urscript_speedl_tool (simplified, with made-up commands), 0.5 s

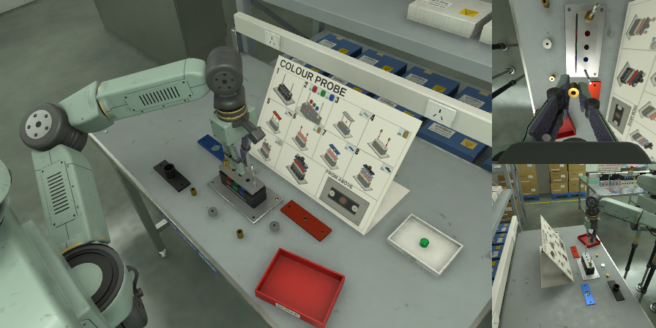R -84 636 622, 0 100 1, 75 0 67, 14. Base. Camera 820, -8 72 69, 99 11 0

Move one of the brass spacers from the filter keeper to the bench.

speedl(in_tool([0.004, -0.113, 0.191, 0.00, 0.00, 0.00]), a=5)
rq_move(234)
set_base([0.000, 0.000, 0.000])
